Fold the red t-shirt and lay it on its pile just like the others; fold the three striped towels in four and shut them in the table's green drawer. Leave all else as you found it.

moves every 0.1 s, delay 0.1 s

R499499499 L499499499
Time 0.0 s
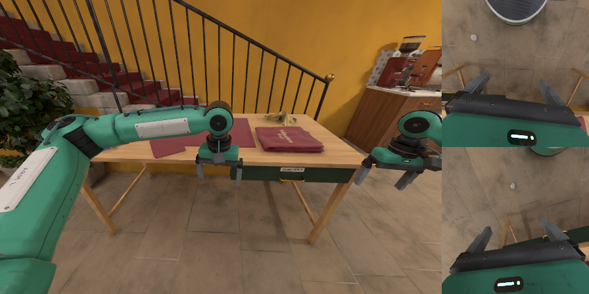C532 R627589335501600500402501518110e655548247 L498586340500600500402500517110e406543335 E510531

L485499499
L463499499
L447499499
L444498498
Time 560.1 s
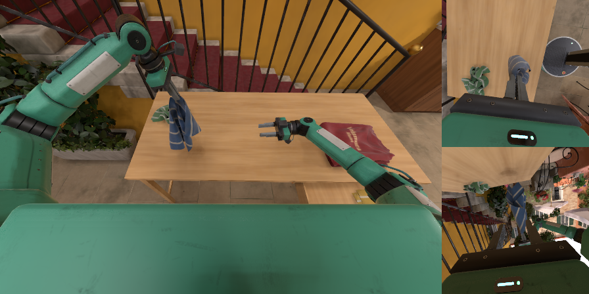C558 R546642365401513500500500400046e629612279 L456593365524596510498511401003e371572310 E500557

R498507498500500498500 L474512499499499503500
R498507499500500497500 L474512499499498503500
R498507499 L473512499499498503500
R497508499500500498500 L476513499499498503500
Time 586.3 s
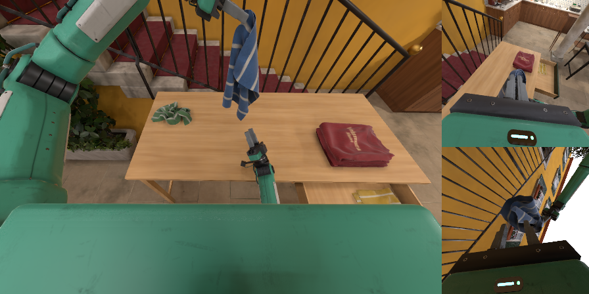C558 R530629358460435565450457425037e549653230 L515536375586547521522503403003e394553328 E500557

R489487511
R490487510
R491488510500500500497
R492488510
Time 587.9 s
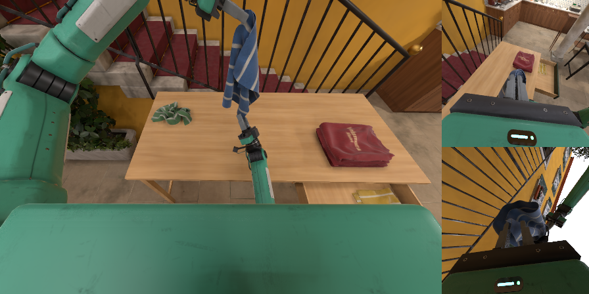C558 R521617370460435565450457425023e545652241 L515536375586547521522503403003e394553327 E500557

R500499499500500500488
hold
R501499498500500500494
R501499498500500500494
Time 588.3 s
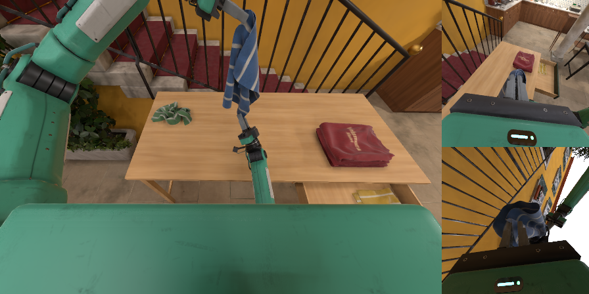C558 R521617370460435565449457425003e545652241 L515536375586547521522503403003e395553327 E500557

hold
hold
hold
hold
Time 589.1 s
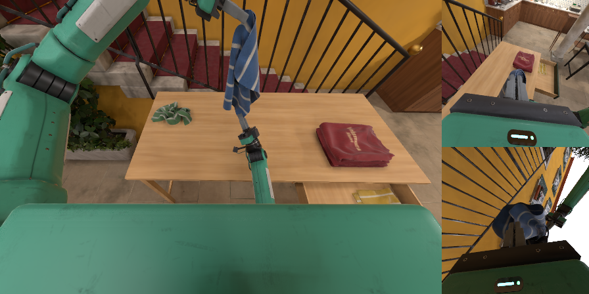C558 R521617370460435565449457425002e545652241 L515536375586547521522503403003e395553327 E500557

hold
hold
hold
hold
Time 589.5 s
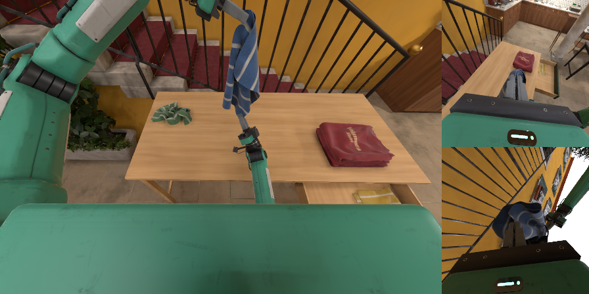C558 R521617370460435565449457425002e545652241 L515536375586547521522503403003e395553327 E500557

hold
hold
hold
hold
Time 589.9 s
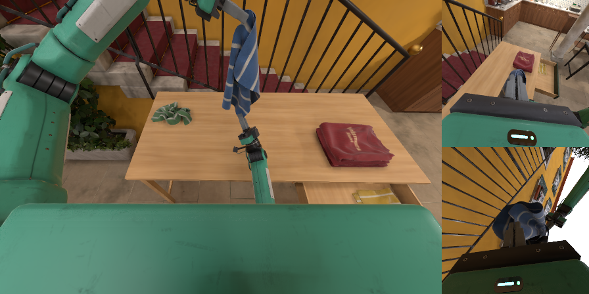C558 R521617370460435565449457425002e545652241 L515536375586547521522503403003e395553327 E500557

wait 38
R501499499
hold
hold
R506495498501497493500 L493503497500502500500
R511491498502495486500 L484508497500504501500
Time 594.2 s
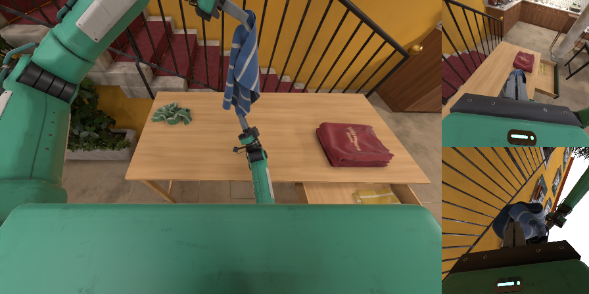C558 R521617370459436565450457425002e546652241 L515536375586547521522503402003e395553327 E500557

R514489498502494483500 L482511497499505501500
R514489498502493483500 L483510496499505501500
R513489497502493484500e558495514 L482510497499505502500
R513490497502494484500e556492515 L481510497499505502500
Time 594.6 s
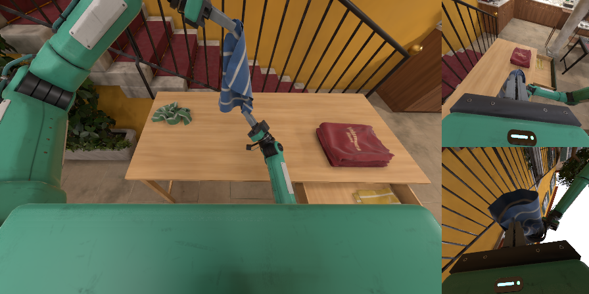C558 R526612370438447558448472419002e566653244 L506541374586549514515502401003e390557325 E500557

R513490497502494483500 L482510496499505501500
R513490497502493483500 L481510496499505501500
R514490497502493484500 L481510497499505502500e491506494
R514490497502493484500 L481511497499505502500e491504494
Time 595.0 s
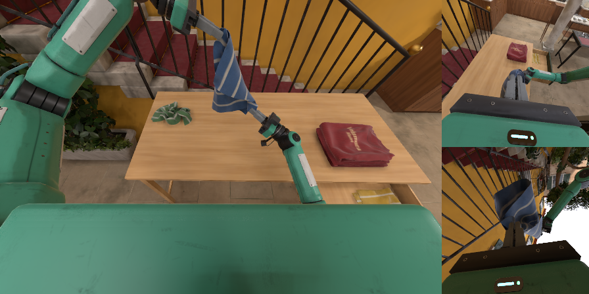C558 R532608369421464550451487414002e590648250 L498546373586551507507501400003e385561322 E500557

R514490497502493484500 L481510497499505501500
R514489497501494484500 L482510496499504501500
R510486497499494485500 L483514496501503502500
R507481497497494486500 L486516495503503501500
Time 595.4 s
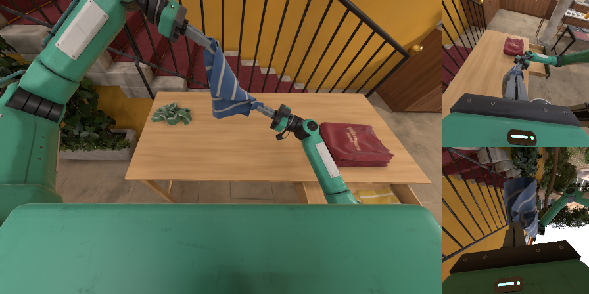C558 R537604368411484542458500409002e610638257 L490551373585553501501500400003e380564319 E500557

R507480497496494486500 L486518495503503501500
R507479497496494486500 L486518494503503501500
R507480497496494486500 L487518494503502502500
R507480497496494486500e525464523 L487518495503502502500
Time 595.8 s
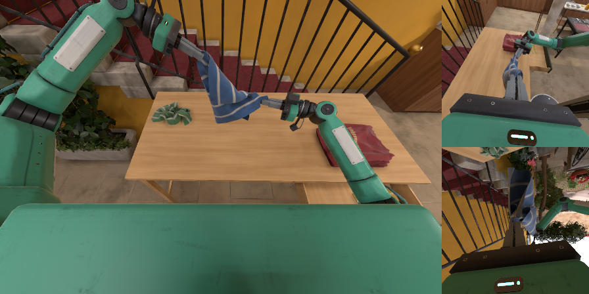C558 R540596367406506534467502406002e625624265 L484559371584554500497505400003e376568315 E500557

R508479497496495486500 L486518495503503501500
R508479497496495486500 L486518495503503501500
R507479497496494487500 L486517494503502501500
R508479497496494487500 L486517495503502501500
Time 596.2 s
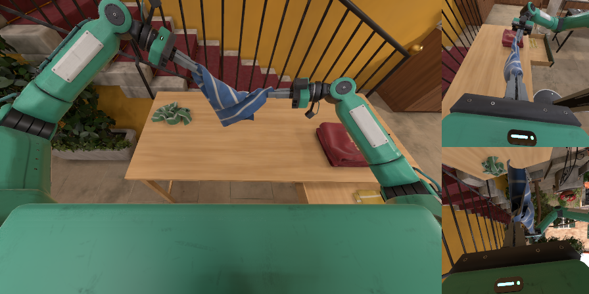C558 R544588366407528525475502403002e635608274 L478567369583556500493510401003e371572310 E500557

R508480496496494486500 L487518495503502501500
R507480496496495486500 L488519495503502501500
R504480497498497486500 L498520495503502500500
R501480497501499485500 L509522496502502499500
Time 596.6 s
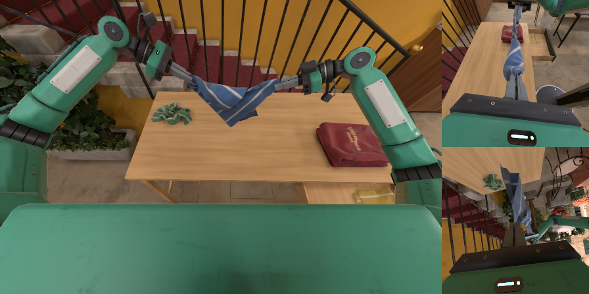C558 R547578365415550516483501402002e638594285 L474577367582557500490515402003e367577305 E500557

R500480496502500485500 L515524497502501498500e506512501
R500480497503501485500 L516524497502501498500
R499480496503501485500 L515523497502501498500
R499480496503501485500 L515523497502501498500
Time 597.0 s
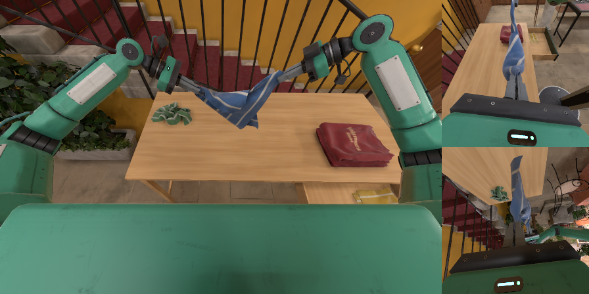C558 R547572364427566519482508402002e637586291 L479587367583555500489517402003e368582305 E500557

R499480497502500485500 L514523497502501498500
R499479497502500485500 L514524497501501498500
R499479497503501485500 L515523497502501498500
R500480496503501485500 L515523496502501498500
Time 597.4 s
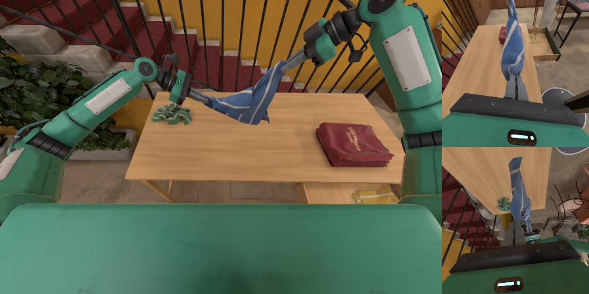C558 R547562363446581523484517403002e633573301 L487599366585552500488520403003e373590304 E500557

R500480496502500485500 L514523496502501498500
R500480496502500486500 L513522497502501498532
R499487497502500491500 L506514498
R500495499 L498504498
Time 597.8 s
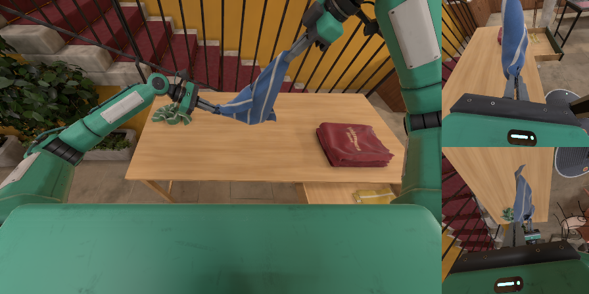C558 R547555362462589525487522403002e630565307 L492608365587550500487522403016e376595304 E500557

hold
hold
L500498499
hold
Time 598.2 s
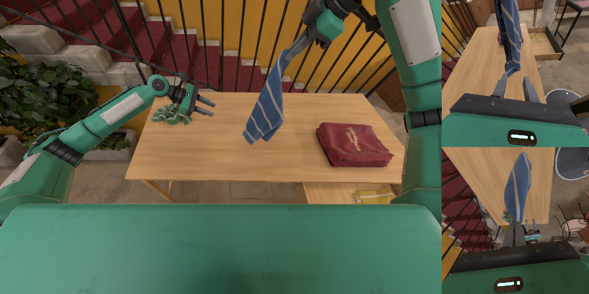C558 R547555363463589526487523403002e629563308 L491608365587550500487523404035e375596303 E500557

R499499498
hold
hold
hold
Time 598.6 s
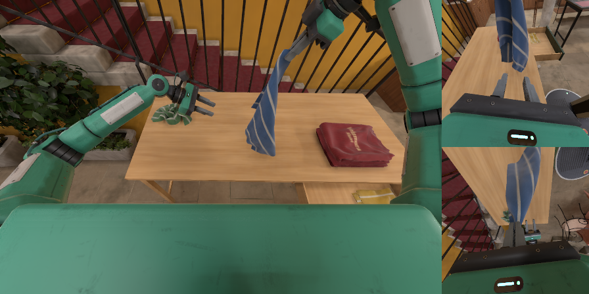C558 R547555362463589526487523403002e629563308 L491608365587550500487523403035e375596303 E500557

hold
hold
R499499499
hold
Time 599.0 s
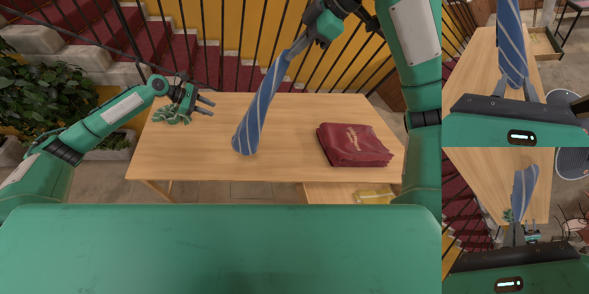C558 R547555362463589526487523403002e629563308 L491608365587550500487523403035e375596303 E500557

hold
R499499498
hold
hold
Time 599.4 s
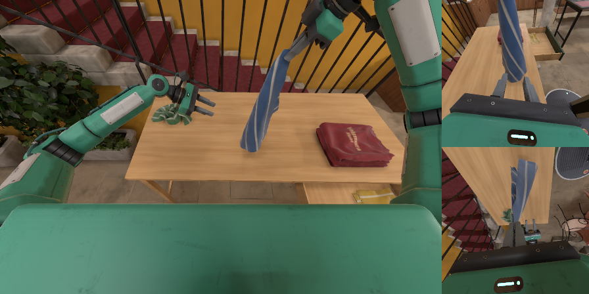C558 R547555362463589526487523403002e629563308 L491608365587550500487523403035e375596303 E500557

hold
hold
L495501499507503499500
L491503499514506498500
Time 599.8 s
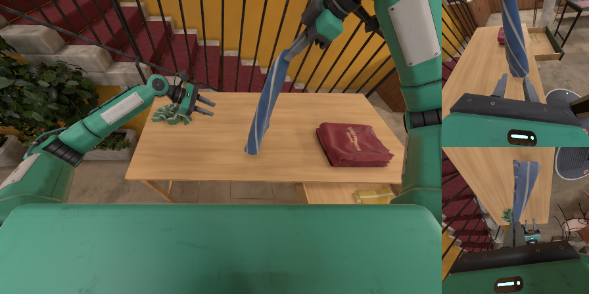C558 R547555362463589526487523403002e629563308 L491608365587550500486524404035e375596303 E500557

L489504499516508497500e495506492
L489505499516508497503
R500499499 L489504499516508497500
L490504499516508498500
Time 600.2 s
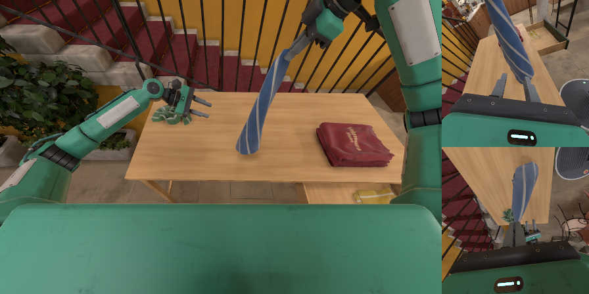C558 R547555362463589526487523403002e629563308 L486610365589546501476549417038e372599298 E500557

L490504499516508498500
L489504499516508497500
L489504499516507497500
L489504498516507498500
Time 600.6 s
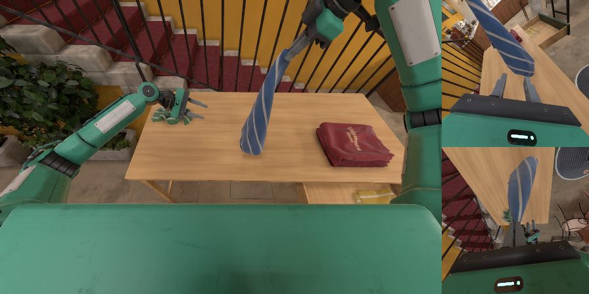C558 R547555363463589526487523403002e629563308 L482612365590543501470567432038e371602295 E500557

L490503498516508498500
L490504499516508497503
L490504499516508497500
L490504498516508498500
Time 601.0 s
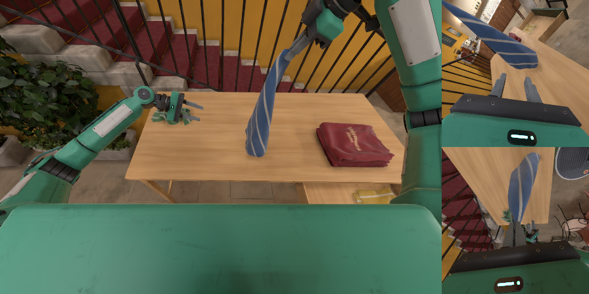C558 R547555363463589526487523403002e629563308 L477614365592539501466582454041e371605291 E500557

L493505498516507499500
L496505498517507499500
L497506498517507500500
L497505498516506500500e502503499
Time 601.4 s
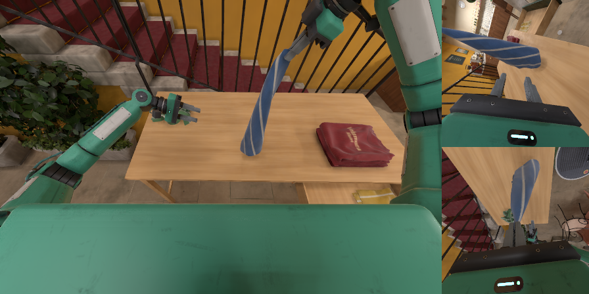C558 R547555363463589526487523403002e629563308 L474617365593537500463591481041e371609289 E500557

L497505498516506500500e501502498
L496506498517507500503
L496506498517507500500
L497506498516506500500
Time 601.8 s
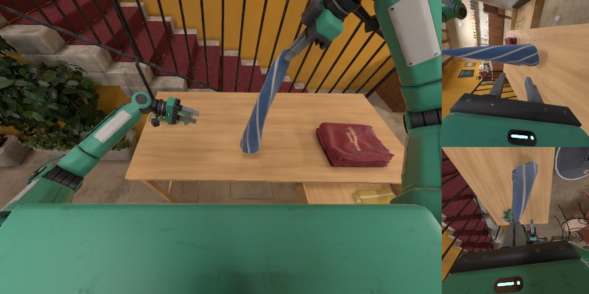C558 R547555363463589526487523403002e629563308 L473620365593537500463592508044e371611287 E500557

L497505498516506500500
L497505498517507500500
L497506498517507500500
L497506498516506500500
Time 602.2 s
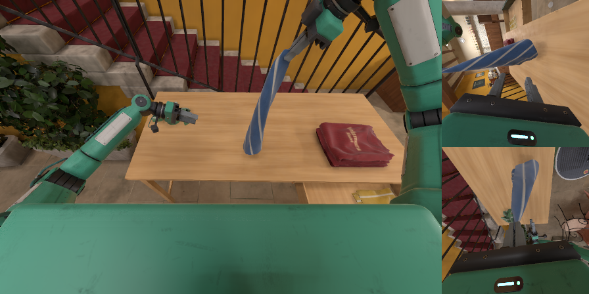C558 R547555363463589526487523403002e629563308 L471623364593538500465587535044e372613285 E500557

L497505498516506500500
L497505498517507500500
L499505498517507500500
L501506498517506500500
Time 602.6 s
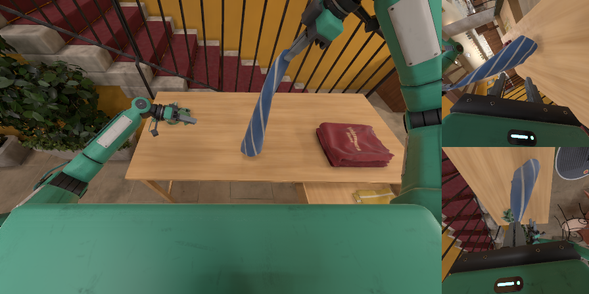C558 R547555363463589526487523403002e629563308 L470626364593538500470575559044e373616283 E500557

L502506498516506500500
L502505498516507500500e504504501
L502505499517507500500e504503501
L501506499517506500500
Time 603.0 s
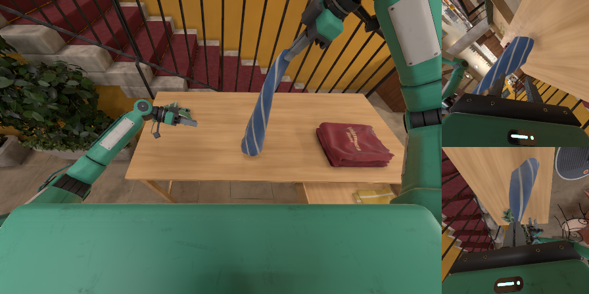C558 R547555363463589526487523403002e629563308 L471628363593538500477558578044e375618282 E500557

L501506498516506500500
L502505498516507500500
L502505498517507500500
L502506498517506500500
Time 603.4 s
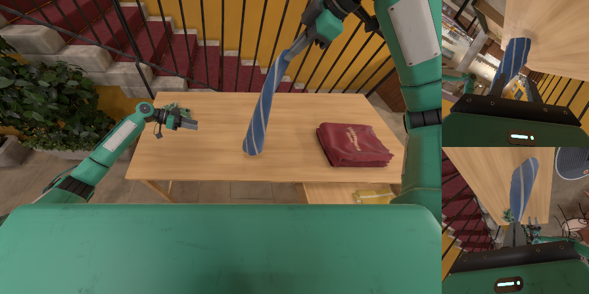C558 R547555363463589526487523403002e629563308 L471631363593538500486536592044e377620282 E500557

L501506498516506500500
L501505498516507500500
L501505498517507500500
L502505498516506500500
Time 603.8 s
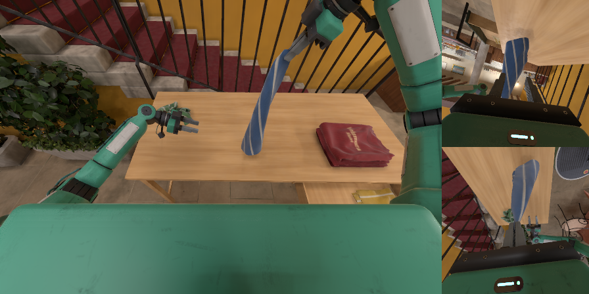C558 R547555363463589526487523403002e629563308 L472634363593538499496512599044e379623280 E500557

L501503498509503500500
L500500499503501500500
L500499499
hold
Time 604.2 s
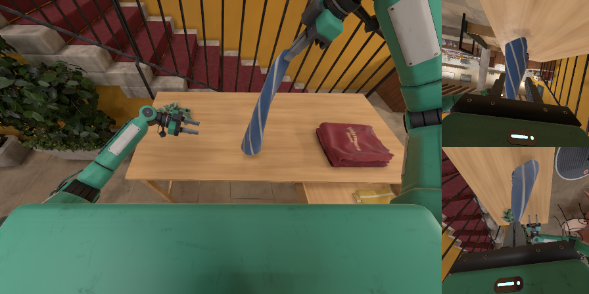C558 R547555363463589526487523403002e629563308 L472636363593538500500500600044e380624280 E500557

hold
hold
hold
hold
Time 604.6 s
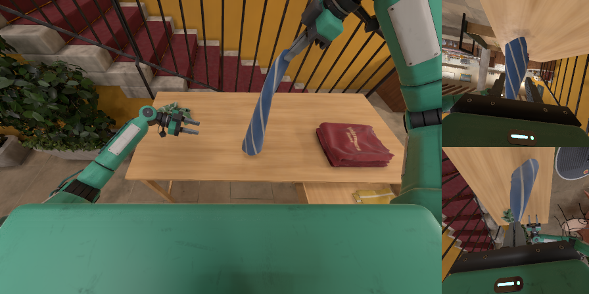C558 R547555363463589526487523403002e629563308 L472636363593538500500500600044e380624280 E500557

hold
hold
hold
hold
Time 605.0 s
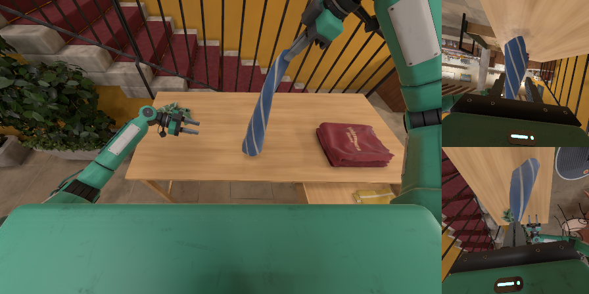C558 R547555363463589526487523403002e629563308 L472636363593538500500500600044e380624280 E500557

hold
hold
hold
hold
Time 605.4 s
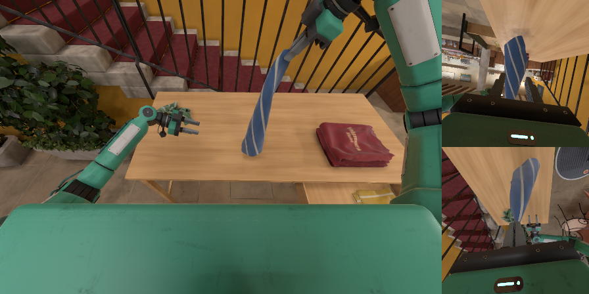C558 R547555363463589526487523403002e629563308 L472636363593538500500500600044e380624280 E500557

hold
hold
hold
hold
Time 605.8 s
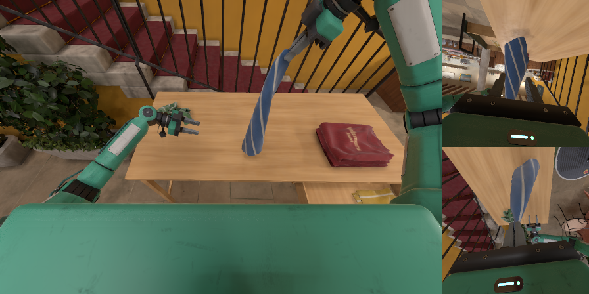C558 R547555363463589526487523403002e629563308 L472636363593538500500500600044e380624280 E500557

hold
hold
hold
hold
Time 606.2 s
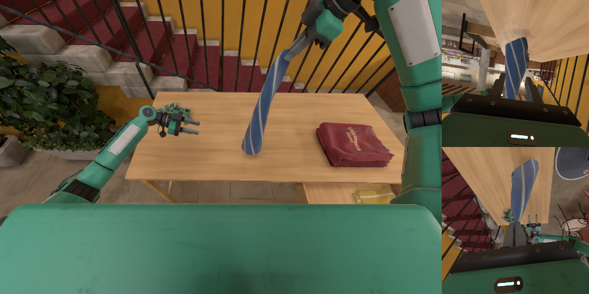C558 R547555363463589526487523403002e629563308 L472636363593538500500500600044e380624280 E500557

hold
hold
hold
hold
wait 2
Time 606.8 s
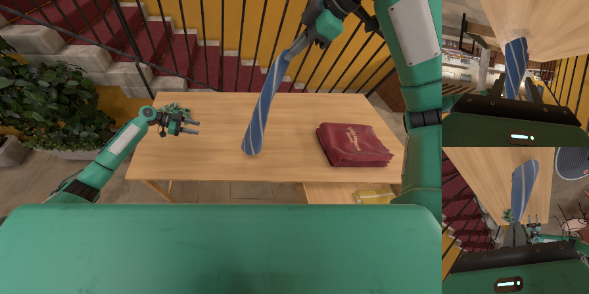C558 R547555363463589526487523403002e629563308 L472636363593538500500500600044e380624280 E500557

hold
hold
hold
hold
